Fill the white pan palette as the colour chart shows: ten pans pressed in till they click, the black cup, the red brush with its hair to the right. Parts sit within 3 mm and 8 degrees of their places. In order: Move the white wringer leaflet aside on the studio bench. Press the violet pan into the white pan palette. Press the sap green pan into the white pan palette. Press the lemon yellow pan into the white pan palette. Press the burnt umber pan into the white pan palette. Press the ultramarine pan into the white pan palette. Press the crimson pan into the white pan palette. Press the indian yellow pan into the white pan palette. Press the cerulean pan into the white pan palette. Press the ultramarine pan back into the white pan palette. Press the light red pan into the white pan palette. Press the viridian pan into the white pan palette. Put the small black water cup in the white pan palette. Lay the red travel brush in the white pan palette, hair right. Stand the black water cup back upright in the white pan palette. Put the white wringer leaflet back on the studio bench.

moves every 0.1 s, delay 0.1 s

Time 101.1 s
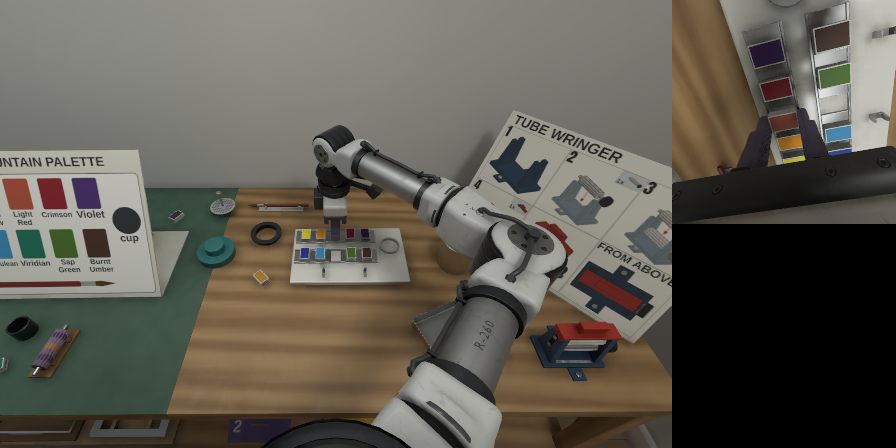C545 R500645384500600500501500400031e559585316 E500545

R500507500
R500507500
R500509500
hold
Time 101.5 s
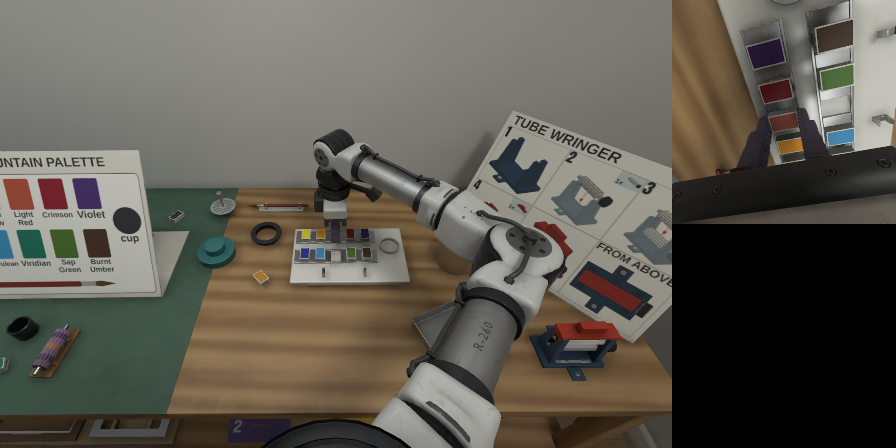C545 R500646385500600501501501400031e559587316 E500545

hold
hold
R499506500
R499503500499500500512
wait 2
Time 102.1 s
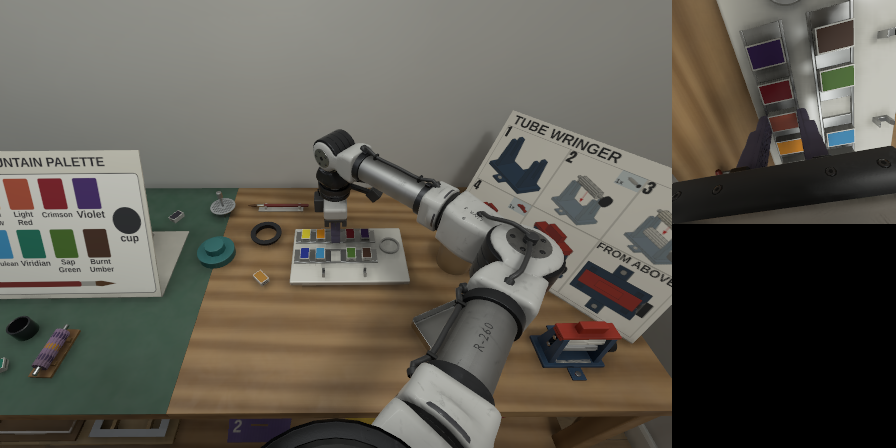C545 R500646384500600500501500400031e559587316 E500545

hold
hold
hold
hold
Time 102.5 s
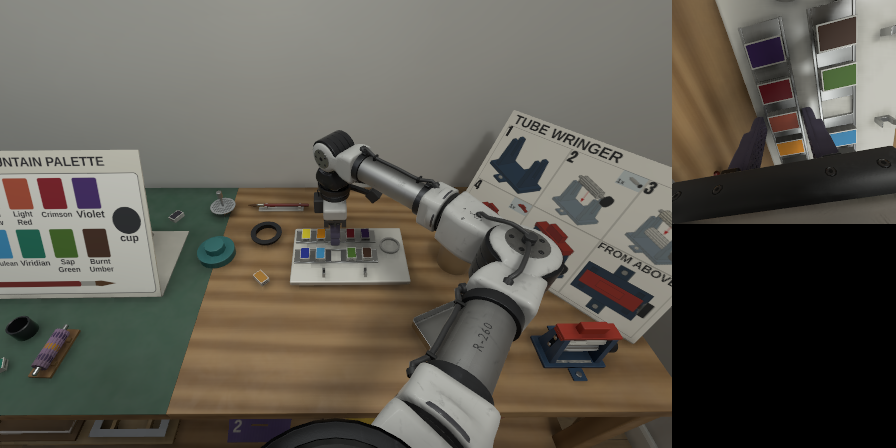C545 R499647384500600500501500400043e559587316 E500545

hold
R498489499
R493479496500501500503
R477478489501504500500e495488505
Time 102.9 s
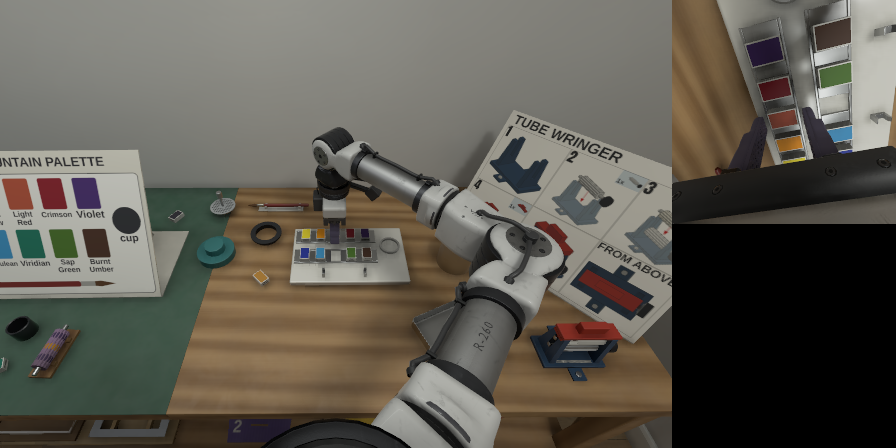C545 R499644384500600500501500400043e559586316 E500545

R461483480500507500500e489491509
R449490474500508500500e484494513
R443496472500510500500e478498516
R441499470500511500500e473501518
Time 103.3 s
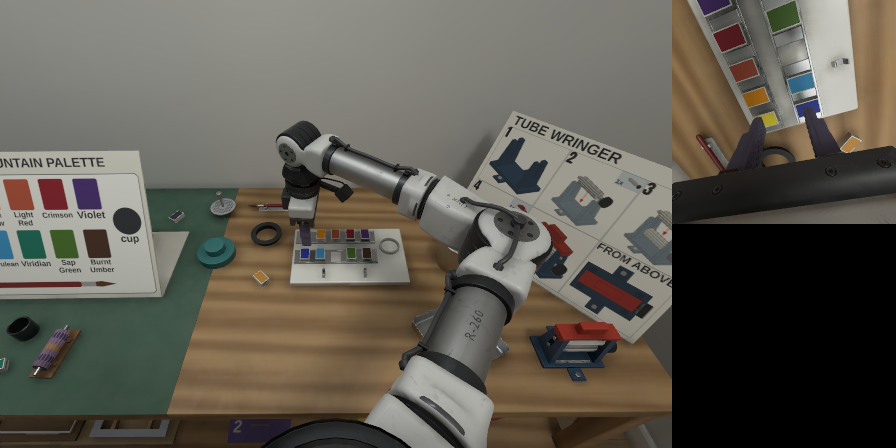C545 R482638375500600500491500400046e555582319 E500545

R441499470500512501500e470501518
R441501469500512501500e468501518
R441500470500513501500e464499518
R441500470500514500500
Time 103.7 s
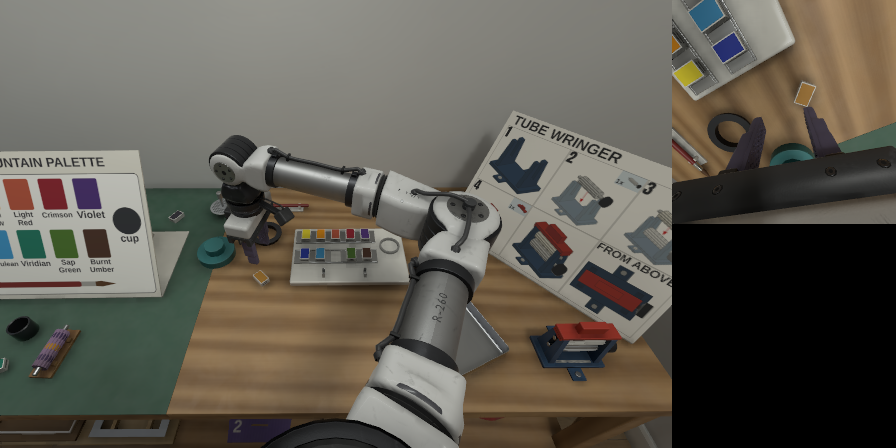C545 R456637362500600501473501404046e542582327 E500545

R441499470500514500500
R441501470499514501500e454503514
R442500470500514501500e450499512
R442500470500514501500e449500509
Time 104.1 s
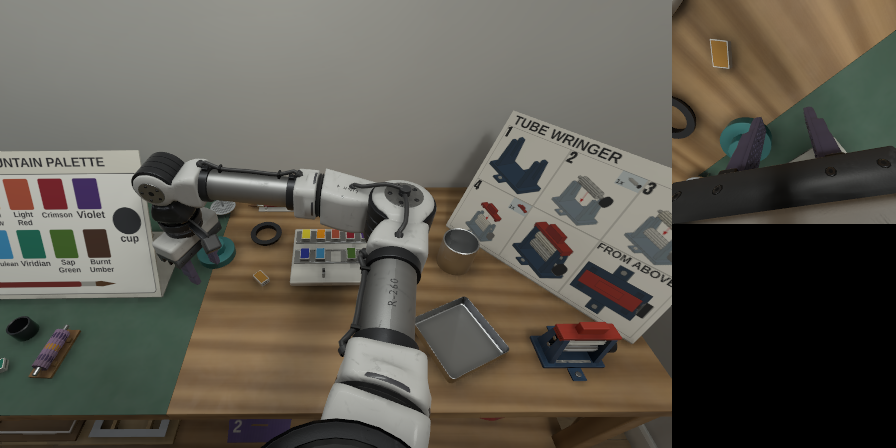C545 R431638349500600500454500411046e523583334 E500545

R441500470500515501500e446501506
R441500470500515501500e444500502
R442500469500514500500e443500499
R442500469500513501500e443497495
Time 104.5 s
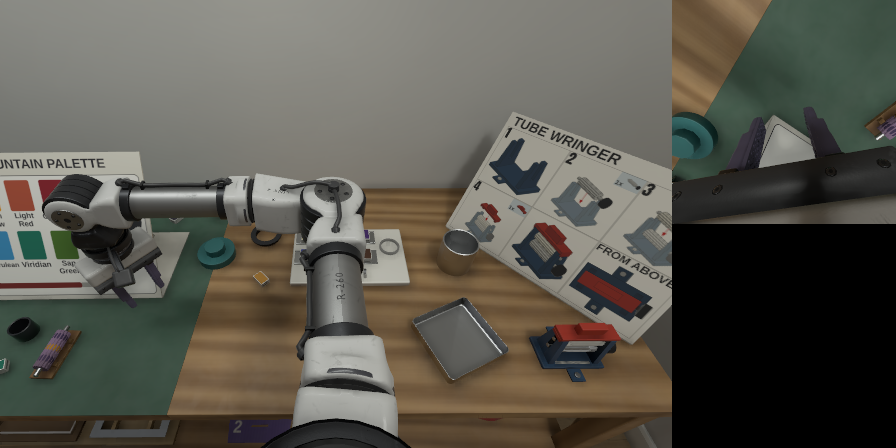C545 R407639336500600500436500423046e500584337 E500545

R442500470500513501500
R441498470500513501500
R441500469500512501500
R442501469500511501500e443498477
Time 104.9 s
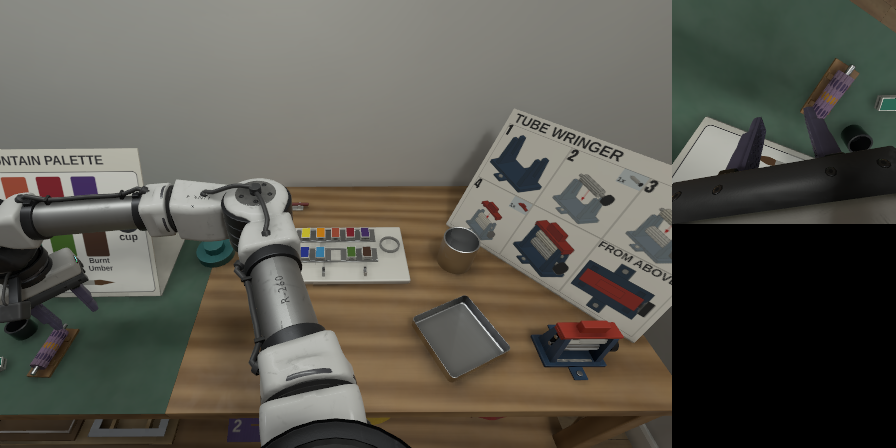C545 R381637323500600500422500437046e475582333 E500545

R443501470500511500500e445496472
R446502472501510500500e446498468
R452505475501508501500e455500469
R467509484500505501500
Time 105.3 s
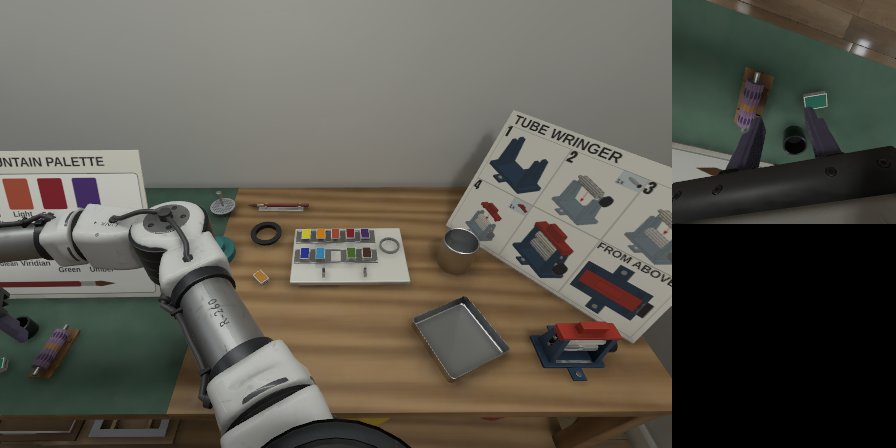C545 R358638310501600500413501450046e450582321 E500545

R482512492
R493508498500501501500
hold
hold
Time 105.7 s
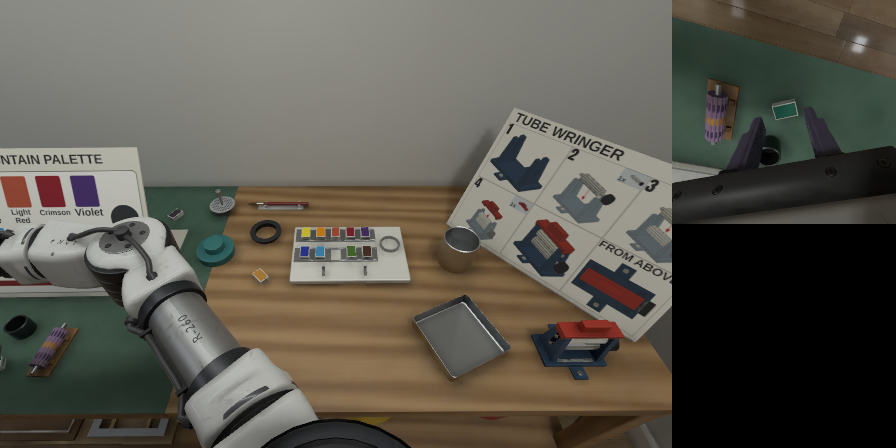C545 R351640306500600500411500454046e441582314 E500545

R499509501
R498516501
R499518501500499500500
R500515502
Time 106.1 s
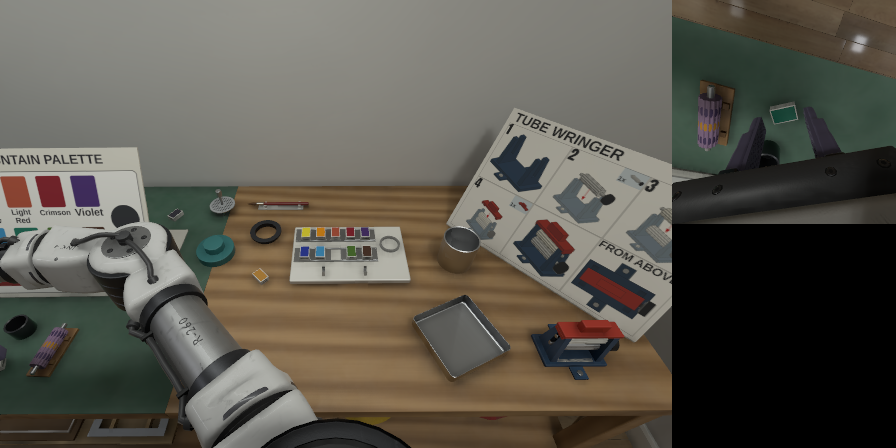C545 R350645306500600500412500453046e441584313 E500545

R500512501
R500508500
R500504500
hold
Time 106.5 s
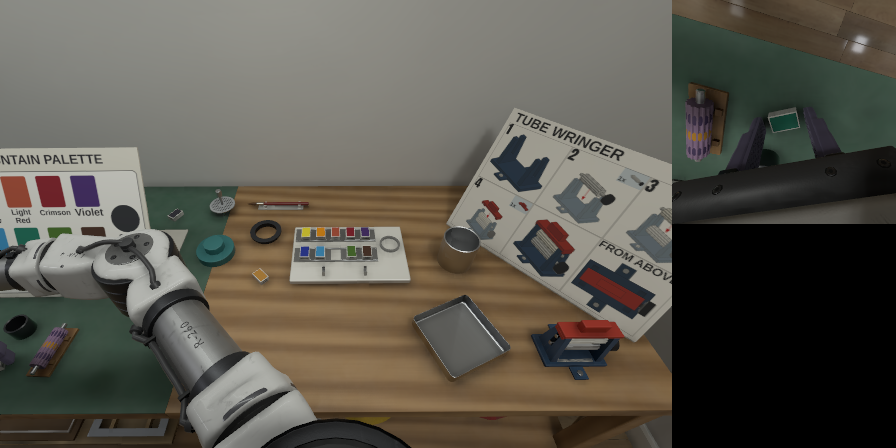C545 R350649307500600500412500453046e440587313 E500545

hold
R500500500500500500460
R499500500500500500460
R500500500500500500460
hold
R500500500500500500461
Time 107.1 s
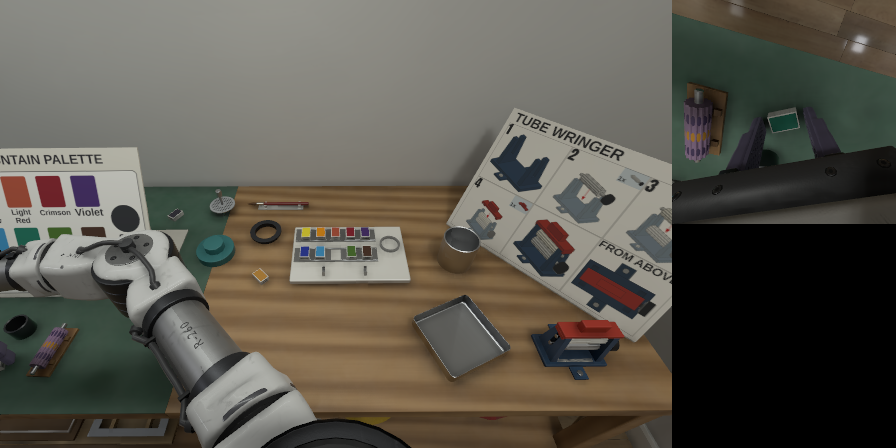C545 R350649307500600500412500453039e440587313 E500545

hold
hold
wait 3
R501488500
R504476502500502500500
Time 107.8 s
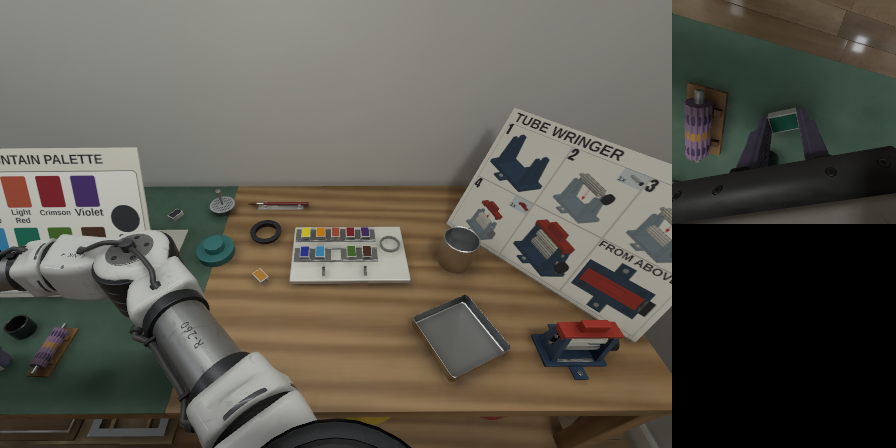C545 R350649307500600500412500453031e440587313 E500545

R518470508500507500500e518482516
R535472514500512500500
R549480521500516500500
R557491524500519499500e554497533
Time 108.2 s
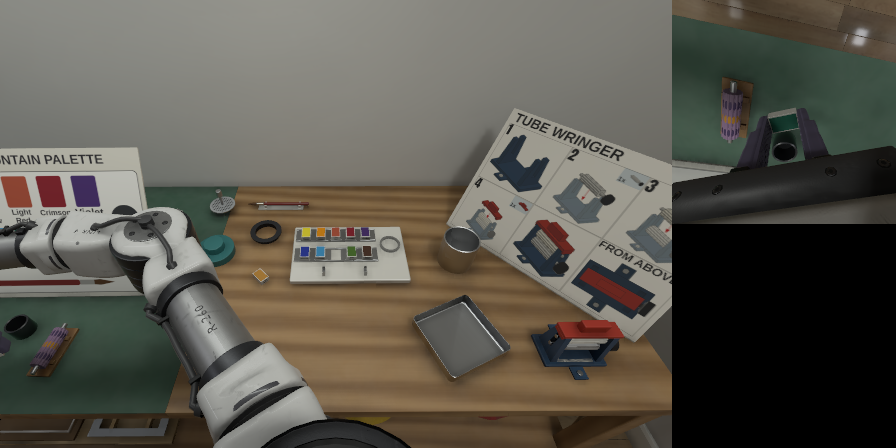C545 R358638310499600500408499461031e448581320 E500545

R560497525499521499500e558498529
R560499525499522499500e559502524
R561500525499523500500e560502520
R561501525500525500500
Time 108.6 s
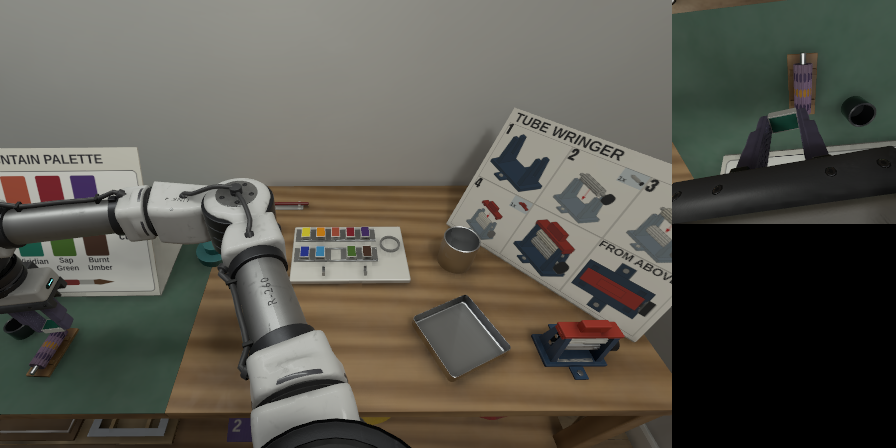C545 R382635320499600500400499490031e472580332 E500545

R561501525500526499500
R561501525499527499500e560501506
R561501525499527500500
R561500526500527500500
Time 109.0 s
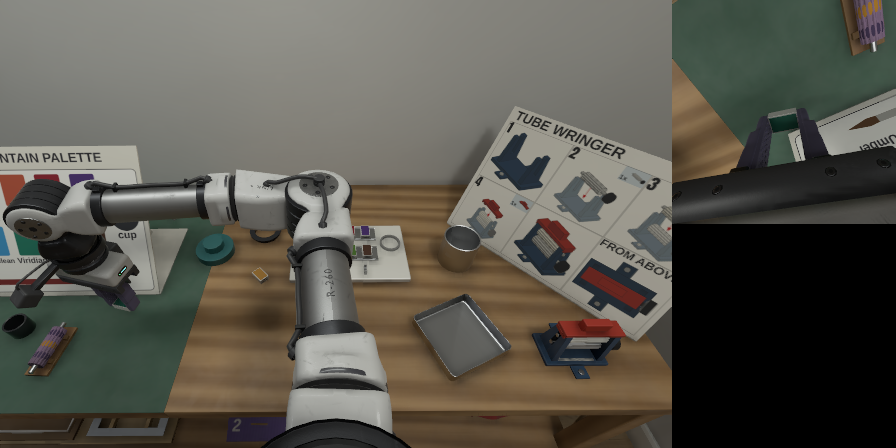C545 R408635331499600500404499527031e498580337 E500545

R561500525500527499500e558501492
R561501525500527499500e555498489
R560501524500527500500e555501485
R561501524499527500500e552503482
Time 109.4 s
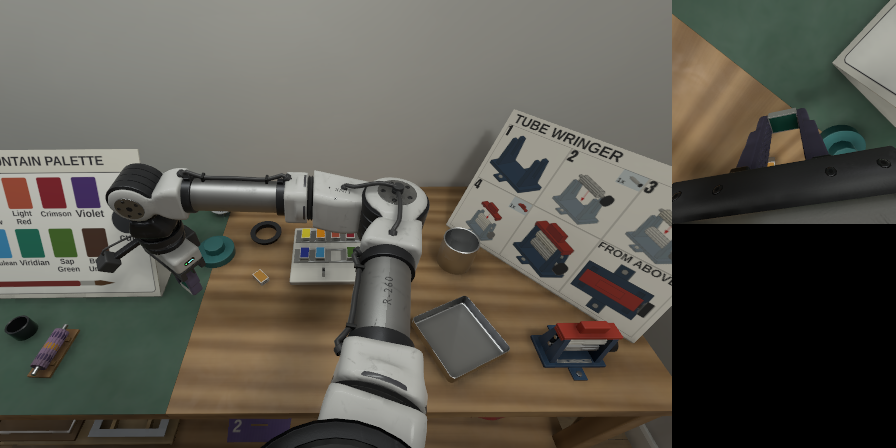C545 R434636342500600501422499563031e524582334 E500545

R561499525500526500500e550499479
R560500525500525499500e547500477
R560500525500524499500e542500476
R560500525500523500500e538500475
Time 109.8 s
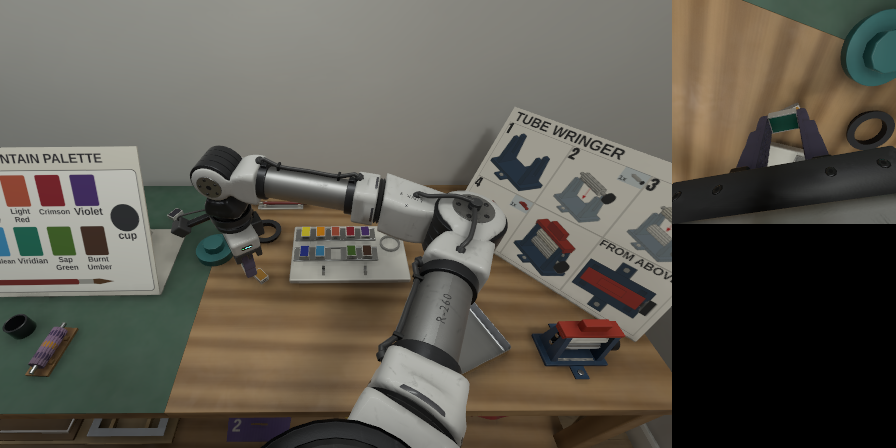C545 R459635352500600500452500588031e546582325 E500545

R560501524500521500500e534501475
R560501524500520500500e529501476
R556504522500517499500e526502477
R548507519500514499500e520503481
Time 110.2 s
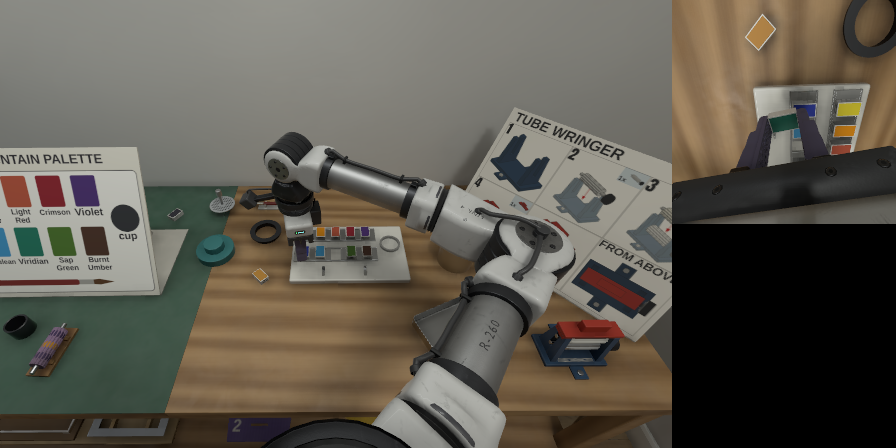C545 R485636363499600500483500599031e561583314 E500545

R532512513500510500500e512504488
R517514507500506500500e505507494
R506510503e501506498
hold
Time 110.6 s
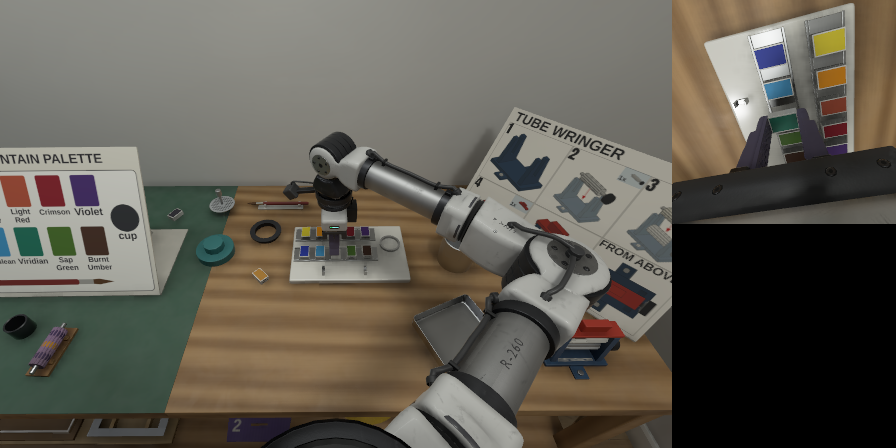C545 R500640369499600500499500600031e567585308 E500545

hold
hold
R500503499
R500506499
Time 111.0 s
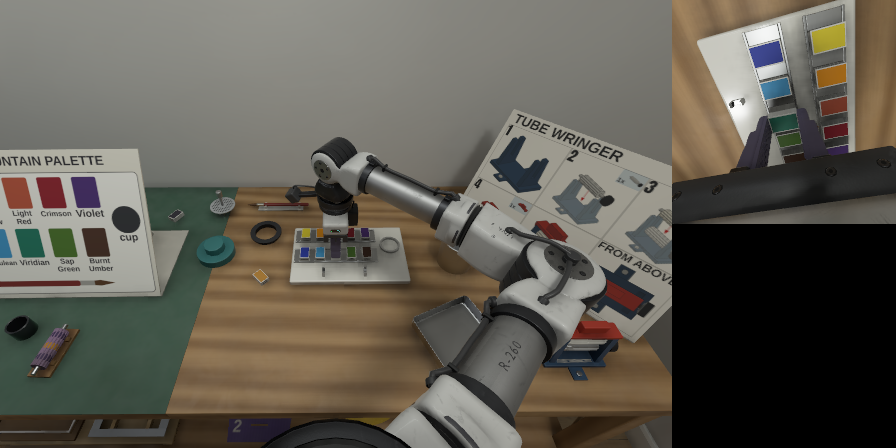C545 R500642369500600500499500600031e567586308 E500545

R500508499
R500507500
R500507500
R500507500
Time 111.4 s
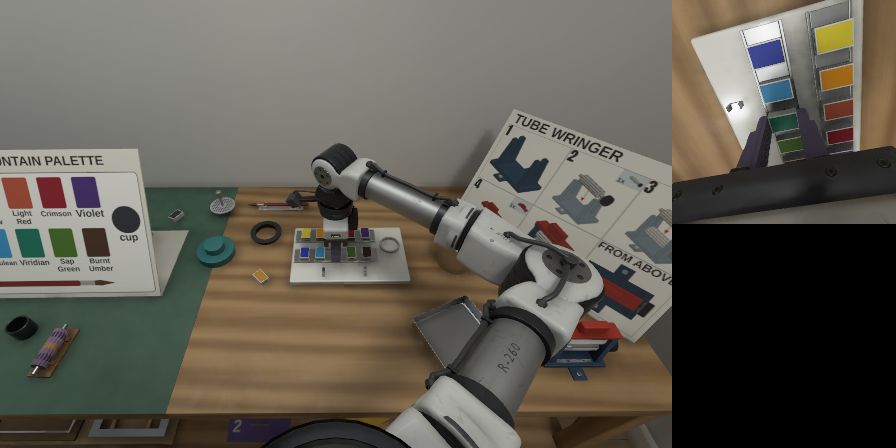C545 R500645369500600500499500600031e567588308 E500545

R500507500
R500510500500499500500
hold
hold
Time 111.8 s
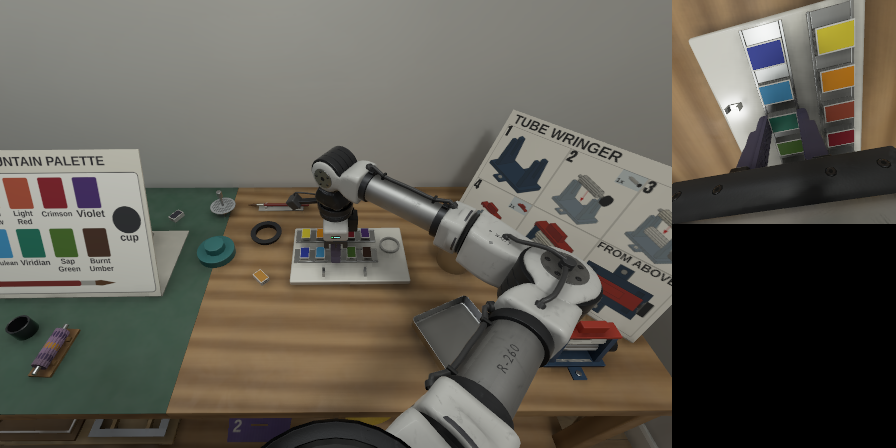C545 R500646369500600500499500600031e567589308 E500545

R500506500
R500503500500500500512
hold
hold
hold
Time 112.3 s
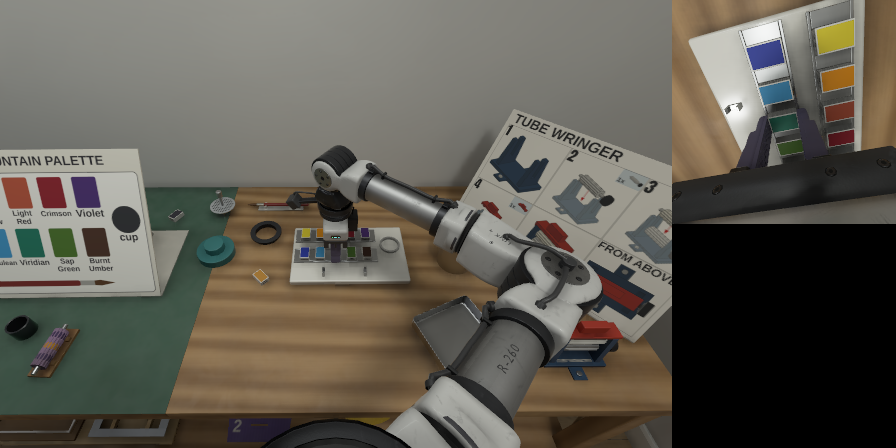C545 R500646369500600500499500600036e567589308 E500545

R500500500
hold
hold
hold
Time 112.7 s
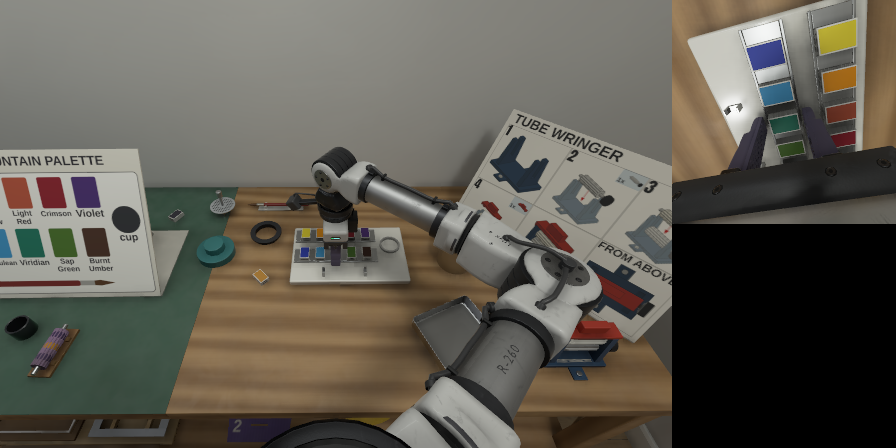C545 R500647369499600500499500600043e567589308 E500545

R499490499
R495480497500499500511e499487503
R480478489500497500500e495487507
R464482480500494500500e489490512
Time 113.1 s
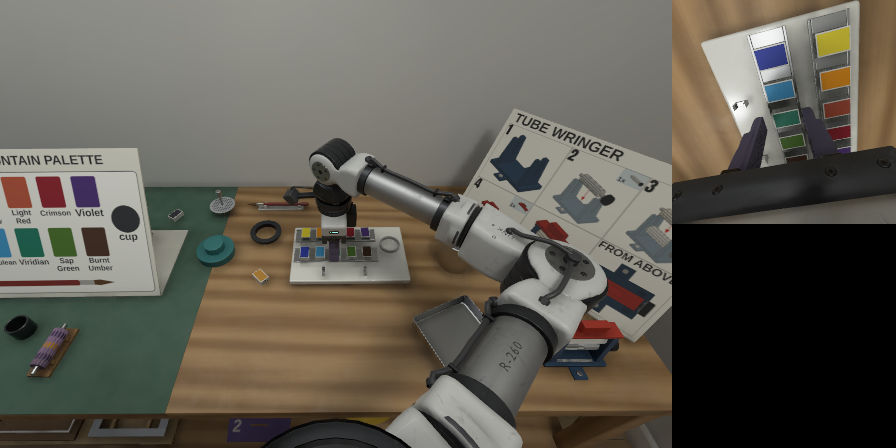C545 R498641368500600501498499600043e567586308 E500545

R453488474500492500500e484494516
R448494471500491500500e478498520
R445498470499490500500e473499523
R445500470499490500500e469500524
